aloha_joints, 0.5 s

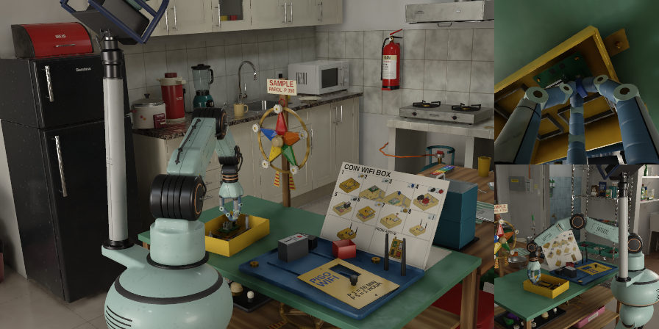R joints -34 60 63 -3 53 88, 524 370 59, 0 0 -100, 62 -78 0, 2, tips 0 -5 145, 14 8 145, -5 3 146. Torso joints 313. Base. Camera -834 -1096 804, 68 69 -26, 70 -71 -5
[-0.601, 1.051, 1.102, -0.057, 0.922, 1.535, 0.01, 0.000, -0.005, 0.145, 0.014, 0.008, 0.145, -0.005, 0.003, 0.146, 0.313, 0.000, 0.000, 0.000]

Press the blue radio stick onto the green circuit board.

[-0.600, 1.090, 1.077, -0.058, 0.911, 1.535, 0.28, 0.000, 0.024, 0.123, -0.021, -0.012, 0.113, 0.030, -0.018, 0.109, 0.312, 0.000, 0.000, 0.000]
